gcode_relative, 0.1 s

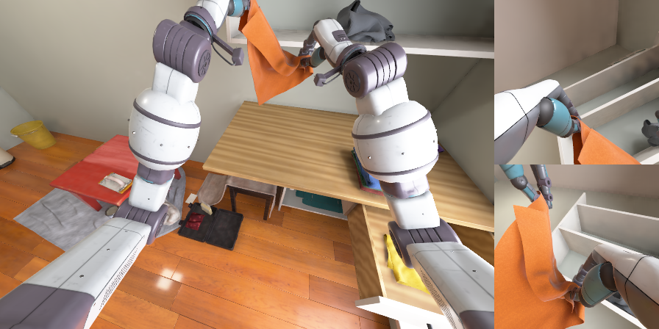R 850 -186 1213, 81 20 -54, 53 12 84, 0, tips 21 44 154, 29 62 155, 6 59 153. L 807 -2 1349, 88 -44 -17, -16 6 -99, 0, tips 23 -50 154, 25 -68 155, 6 -57 153. Base. Head 0 46. Camera 228 0 1352, 69 0 -72, 0 -100 0

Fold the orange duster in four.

T1 G91 G1 X-0.6 Y7.7 Z-4.0 A0.2 B-0.9 C-0.1 S0.2
T2 G91 G1 X2.0 Y1.3 Z6.7 A0.6 B1.1 C1.1 S0.0
